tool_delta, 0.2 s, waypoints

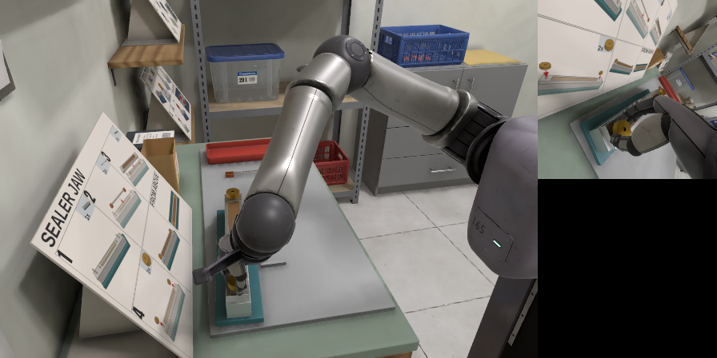R -58 455 455, 0 100 -1, -42 1 91, 21, tips 13 22 104, 20 54 105, 5 57 105, -9 36 47. Base. Camera 544, -1 51 86, 100 1 0

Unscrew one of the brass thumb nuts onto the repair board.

R499499500500499420484t499515496i499493498m500493497r500500500 B500500500
